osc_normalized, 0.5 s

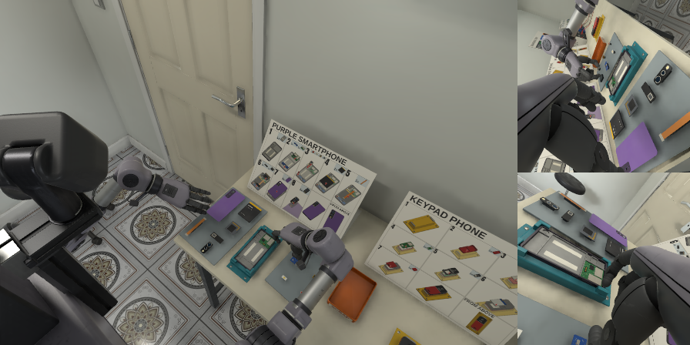R 578 -139 56, 0 9 -100, 17 98 9, 33, tips 15 13 111, 24 80 112, 5 44 74, -11 40 66, -27 38 59. L 469 189 143, 57 -1 -82, -10 99 -8, 96, tips 15 12 123, 26 -105 124, 5 -106 125, -16 -106 122, -40 -102 103. Base. Camera 142 -369 1021, 50 41 -76, 64 -77 1

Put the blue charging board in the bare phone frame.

[0.006, -0.272, -0.127, -0.082, 0.007, -0.031, 0.31, 0.000, 0.000, 0.000, 0.000, 0.000, 0.000, 0.000, 0.000, 0.000, 0.000, 0.000, 0.000, 0.000, 0.000, 0.000, 0.000, 0.000, 0.000, 0.000, 0.000, 0.000, -1.00, 0.000, 0.000, 0.000, 0.000, 0.000, 0.000, 0.000, 0.000, 0.000, 0.000, 0.000, 0.000, 0.000, 0.000, 0.000, 0.000, 0.000, 0.000]
